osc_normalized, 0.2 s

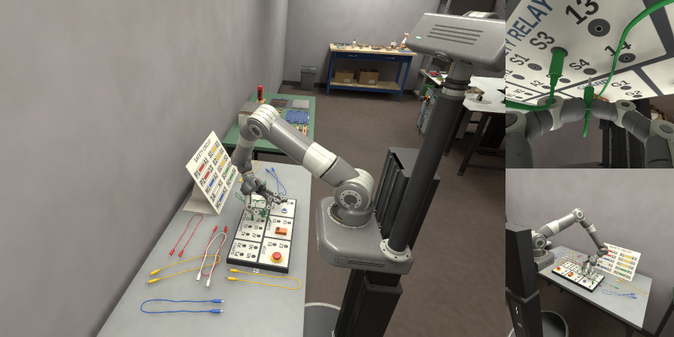R 382 -228 937, -46 50 -73, -72 -69 -3, 4, tips 0 -16 158, 30 126 155, 0 11 161, -30 126 155. Base. Camera 303 886 1844, 10 -85 -51, -99 -13 2

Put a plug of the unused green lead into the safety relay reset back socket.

[0.005, 0.002, -0.025, 0.018, 0.025, 0.014, 1.00, 0.000, 0.000, 0.000, 0.000, 0.000, 0.000, 0.000, 0.000, 0.000, 0.000, 0.000, 0.000, 0.000, 0.000, 0.000]
